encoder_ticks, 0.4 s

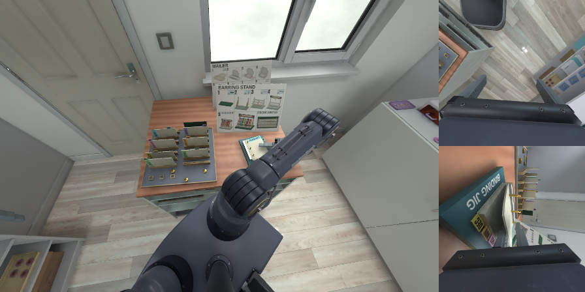R joints 100 57 4 75 47 94 -75, 176 -562 54, 82 51 -25, 15 23 96, 16. L joints 3 19 -9 82 -17 75 -8, 471 357 301, 0 0 -100, 0 100 0, 110. Torso joints 574. Base. Head -46 56. Camera 21 -53 756, 39 -40 -83, -72 -69 0
3185,2693,2095,2899,2587,3119,1195,16,2088,2266,1948,2982,1851,2906,1960,110,574,0,0,2048,1525,2684

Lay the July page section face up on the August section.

3193,2689,2085,2845,2576,3123,1199,16,2087,2266,1948,2982,1851,2906,1960,110,575,0,0,2048,1525,2684
